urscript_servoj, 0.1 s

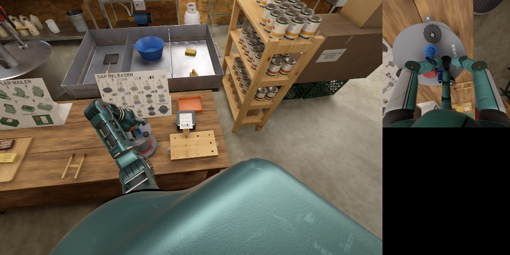R joints 9 35 79 -36 -101 -115, 556 -128 210, -1 6 -100, -8 99 6, 24, tips 0 -19 152, 18 10 152, -18 11 152. Torso joints 798. Base. Head -46 57. Camera 78 -49 880, 37 -39 -84, -72 -69 0
servoj([0.1538, 0.6066, 1.3754, -0.6265, -1.7684, -2.0027])
rq_move(214)
set_thumb([0.000, -0.019, 0.152])
set_index([0.018, 0.010, 0.152])
set_middle([-0.018, 0.011, 0.152])
set_torso([0.798])
set_base([0.000, 0.000, 0.0000])
set_head([-0.8045, 1.0008])

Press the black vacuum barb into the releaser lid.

servoj([0.1577, 0.6071, 1.3711, -0.6231, -1.7651, -2.0029])
rq_move(207)
set_thumb([0.000, -0.025, 0.154])
set_middle([-0.018, 0.010, 0.152])
set_base([0.000, 0.000, -0.0002])
